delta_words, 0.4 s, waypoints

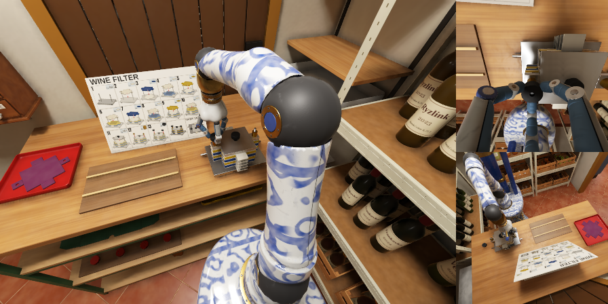R -47 450 485, 0 100 -1, 98 -1 -20, 28, tips 0 -21 145, 19 12 145, -20 11 146. Base. Camera 592, 0 74 67, 100 0 0

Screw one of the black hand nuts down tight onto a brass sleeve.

R left 1 up 1 cw 7 open 5t500496499i502501500m497501500 B500500500
